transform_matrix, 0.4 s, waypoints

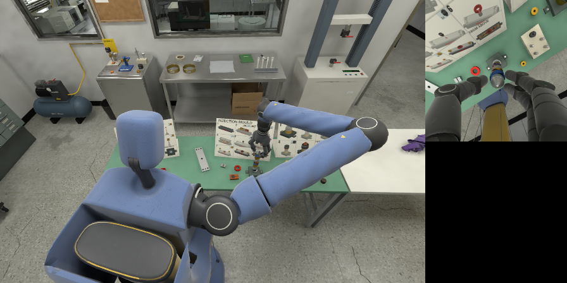R 635 -353 1018, 1 0 -100, -46 -89 0, 33, tips 0 -29 177, 15 27 179, -15 27 178. Base. Camera -201 -302 2012, 64 19 -74, 25 -97 -3
matrix: 0.890 -0.456 0.014 0.635 -0.456 -0.890 -0.003 -0.353 0.014 -0.003 -1.000 1.018; gripper: 0.033; thumb: 0.000 -0.029 0.177; index: 0.015 0.027 0.179; middle: -0.015 0.027 0.178
base: 0.000 0.000 0.000

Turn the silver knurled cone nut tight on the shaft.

matrix: 0.955 0.296 0.011 0.633 0.296 -0.955 -0.009 -0.354 0.008 0.012 -1.000 1.018; gripper: 0.029; thumb: 0.000 -0.027 0.177; index: 0.015 0.024 0.178; middle: -0.015 0.025 0.178
